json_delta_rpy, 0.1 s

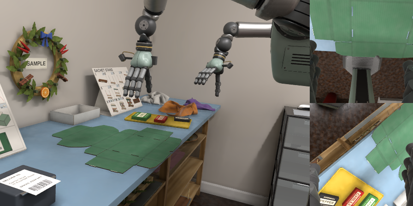R 391 -356 241, 12 40 -91, 44 80 41, 126, tips 0 -75 145, 23 74 147, 0 74 147, -23 74 147. L 557 53 243, 0 0 -100, 0 -100 0, 126, tips 0 76 145, 23 -74 147, 0 -74 147, -23 -74 147. Base. Camera 115 974 391, 38 -91 -18, -91 -40 8

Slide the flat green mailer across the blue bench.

{"right": {"position": {"x": 3.1, "y": 16.9, "z": -6.2}, "rotation": {"roll": 1.5, "pitch": 0.5, "yaw": 0.7}}}
